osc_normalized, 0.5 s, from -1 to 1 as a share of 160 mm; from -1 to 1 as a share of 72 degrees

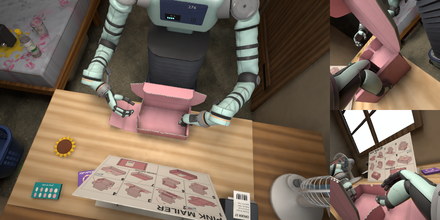R 515 -150 856, -4 93 -36, 98 10 14, 23, tips 13 23 103, 18 58 105, 3 59 104. L 525 93 783, 1 0 -100, 1 100 0, 3, tips 12 -30 103, 15 -46 102, 4 -46 102. Base. Camera 820 -4 1600, -39 -1 -92, -14 99 5

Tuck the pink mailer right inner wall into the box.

[0.005, -0.024, 0.009, -0.012, -0.004, 0.006, 0.25, 0.000, 0.000, 0.000, 0.000, 0.000, 0.000, 0.000, 0.000, 0.000, 0.005, 0.002, 0.060, -0.001, -0.004, -0.001, 1.00, 0.000, 0.000, 0.000, 0.000, 0.000, 0.000, 0.000, 0.000, 0.000, 0.000, 0.000, 0.000]
